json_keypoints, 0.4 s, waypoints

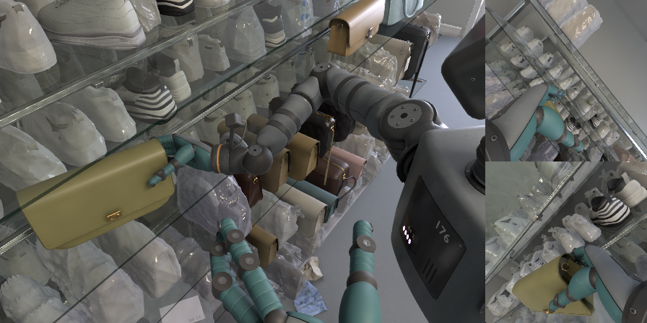R 535 -294 353, 92 37 -12, 37 -93 1, 81, tips 16 -9 124, 21 86 126, 4 89 126, -13 91 122, -27 97 106. L 329 102 602, -3 -100 6, -99 3 -10, 96, tips 15 12 123, 21 -106 124, 4 -106 125, -13 -107 122, -28 -104 102. Camera 386 299 866, -6 -74 -66, -99 10 -3
{"right": {"points": [424.6, -337.9, 367.1, 516.3, -246.5, 352.6, 554.1, -340.6, 353.7], "thumb": [15.8, -8.7, 124.1], "index": [20.7, 86.1, 125.6], "middle": [3.8, 89.2, 125.7], "ring": [-12.7, 91.1, 122.0], "little": [-27.4, 96.7, 106.3]}, "left": {"points": [332.6, 221.9, 594.3, 271.0, 103.8, 596.3, 386.4, 100.7, 607.6], "thumb": [15.0, 12.0, 123.1], "index": [21.1, -105.6, 124.2], "middle": [4.0, -106.2, 125.3], "ring": [-12.6, -106.9, 121.5], "little": [-28.2, -104.4, 102.2]}}

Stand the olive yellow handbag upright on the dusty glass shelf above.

{"right": {"points": [413.4, -343.7, 367.9, 502.4, -245.5, 353.3, 545.7, -353.1, 354.6], "thumb": [14.6, -13.0, 122.4], "index": [20.7, 100.1, 125.6], "middle": [3.8, 99.2, 125.7], "ring": [-12.7, 99.2, 121.8], "little": [-27.4, 99.7, 105.3]}, "left": {"points": [333.2, 221.8, 594.3, 271.6, 103.6, 596.2, 387.0, 100.6, 607.7]}}
